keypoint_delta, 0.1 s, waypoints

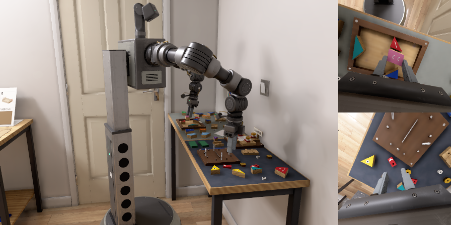R 277 433 1100, -4 100 3, 57 0 82, 36. L 141 458 1821, -20 98 -4, -20 0 98, 40. Base. Camera 527, 0 23 97, 100 1 0

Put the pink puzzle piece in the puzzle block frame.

R510526442502501497505501495 L500500500502500495499500505 B500500500
